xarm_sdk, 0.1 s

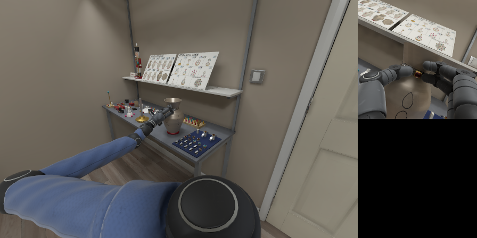R 450 -983 971, -23 -93 28, -87 33 38, 20, tips 0 -22 158, 15 21 160, -15 21 160. Base. Head -72 22. Camera 84 -93 1284, 28 -88 -38, -95 -31 0
arm.set_servo_cartesian([449.7, -982.6, 970.7, 53.2, -61.9, 19.5])
arm.set_gripper_position(113)
arm.move_thumb(0.0, -22.1, 158.5)
arm.move_index(15.2, 20.6, 160.2)
arm.move_middle(-15.2, 20.8, 159.9)
base.move(0.0, 0.0, 0.0)
head.move(-72.2, 22.3)

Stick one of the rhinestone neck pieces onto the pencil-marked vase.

arm.set_servo_cartesian([448.1, -983.8, 970.4, 54.4, -62.4, 20.5])
arm.set_gripper_position(118)
arm.move_thumb(0.0, -23.0, 158.8)
arm.move_index(15.2, 20.0, 159.6)
arm.move_middle(-15.2, 20.5, 159.9)
head.move(-72.1, 22.4)
